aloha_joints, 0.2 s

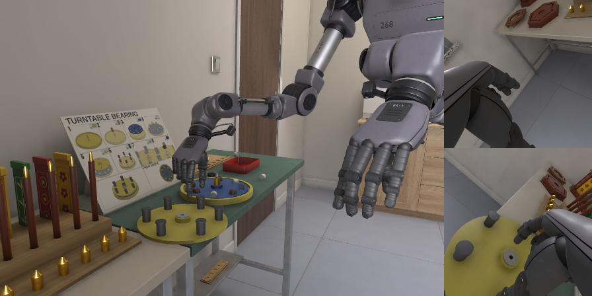R joints 22 8 72 28 -62 -36, 590 -288 86, 1 0 -100, 88 48 0, 49, tips 15 3 125, 24 91 126, 5 44 74, -11 40 66, -27 38 59. L joints 23 -11 88 -12 -74 0, 603 194 204, 0 0 -100, -100 0 0, 96, tips 15 12 123, 26 -105 124, 5 -106 125, -16 -106 122, -40 -102 103. Torso joints 573. Base. Camera 1047 419 360, -60 -78 -19, -79 61 1
[0.400, -0.200, 1.536, -0.201, -1.291, 0.008, 1.00, 0.015, 0.012, 0.123, 0.026, -0.105, 0.124, 0.005, -0.106, 0.125, -0.016, -0.106, 0.122, -0.040, -0.102, 0.103, 0.386, 0.146, 1.248, 0.490, -1.086, -0.622, 0.51, 0.015, 0.003, 0.125, 0.024, 0.091, 0.126, 0.005, 0.044, 0.074, -0.011, 0.040, 0.066, -0.027, 0.038, 0.059, 0.573, 0.000, 0.000, 0.000]

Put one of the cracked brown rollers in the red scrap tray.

[0.400, -0.200, 1.536, -0.202, -1.291, 0.008, 1.00, 0.015, 0.012, 0.123, 0.026, -0.105, 0.124, 0.005, -0.106, 0.125, -0.016, -0.106, 0.122, -0.040, -0.102, 0.103, 0.257, 0.272, 1.417, 0.762, -1.259, -0.905, 0.43, 0.015, 0.007, 0.124, 0.023, 0.080, 0.126, 0.005, 0.044, 0.074, -0.011, 0.040, 0.066, -0.027, 0.038, 0.059, 0.573, 0.000, 0.000, 0.000]
